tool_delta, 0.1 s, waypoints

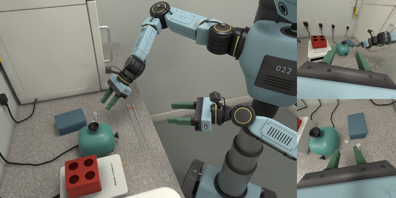R -185 657 753, -61 70 -37, -52 -1 85, 42. L 81 517 549, -95 18 24, 25 1 97, 61. Camera 770, 0 64 77, 100 0 0

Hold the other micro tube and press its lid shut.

R513501468501500500503 L500500501499502500500
